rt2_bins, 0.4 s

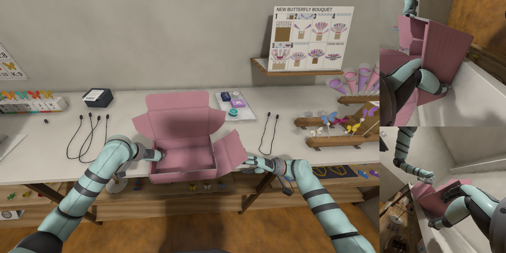R 418 -230 866, 22 78 -59, 16 57 81, 57, tips 13 4 104, 17 74 106, 3 73 105. L 501 107 836, 48 6 -88, 1 100 7, 7, tips 12 -29 104, 17 -46 103, 4 -50 104. Base. Camera 143 -8 1369, 71 -6 -70, -7 -100 1

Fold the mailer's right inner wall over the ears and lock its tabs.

0 157 171 159 131 128 135 74 128 128 128 128 128 128 128 128 128 128 128 128 128 128 128 254 128 128 128 128 128 128 128 128 128 128 128 128
